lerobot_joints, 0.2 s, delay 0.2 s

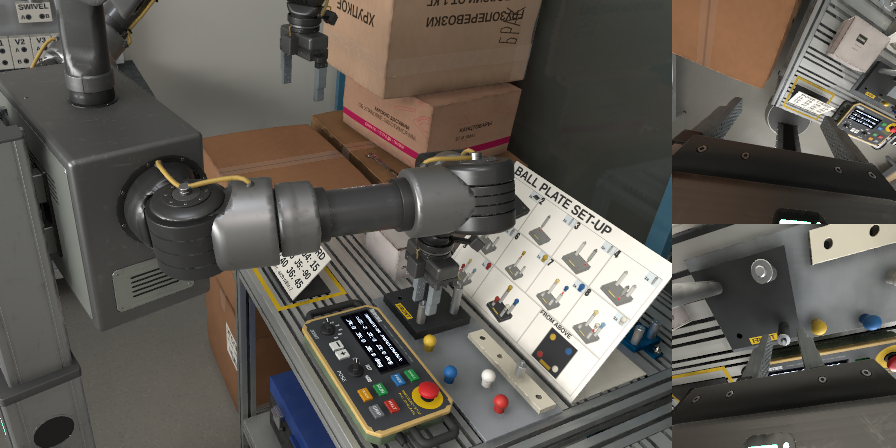R joints 96 29 -114 93 -69 5 -15, 552 -247 79, 0 0 -100, -20 -98 0, 36. L joints 130 18 -115 85 -84 38 151, 552 189 376, 0 0 -100, 0 -100 0, 110. Torso joints 714. Base. Camera -219 -889 862, 54 65 -53, 79 -61 6
{"right_j1.pos": 96.5, "right_j2.pos": 29.1, "right_j3.pos": -114.1, "right_j4.pos": 92.6, "right_j5.pos": -68.8, "right_j6.pos": 4.6, "right_j7.pos": -15.2, "right_grip.pos": 33, "left_j1.pos": 129.8, "left_j2.pos": 17.6, "left_j3.pos": -114.6, "left_j4.pos": 84.7, "left_j5.pos": -83.7, "left_j6.pos": 38.4, "left_j7.pos": 150.9, "left_grip.pos": 100, "t1.pos": 714.4, "forward.pos": 0.0, "left.pos": 0.0, "turn_left.pos": 0.0}

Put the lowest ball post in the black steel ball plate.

{"right_j1.pos": 100.9, "right_j2.pos": 34.4, "right_j3.pos": -114.5, "right_j4.pos": 90.0, "right_j5.pos": -71.6, "right_j6.pos": 8.9, "right_j7.pos": -23.1, "right_grip.pos": 33, "left_j1.pos": 129.8, "left_j2.pos": 17.4, "left_j3.pos": -114.6, "left_j4.pos": 84.5, "left_j5.pos": -83.7, "left_j6.pos": 38.5, "left_j7.pos": 150.8, "left_grip.pos": 100, "t1.pos": 714.3, "forward.pos": 0.0, "left.pos": 0.0, "turn_left.pos": 0.0}
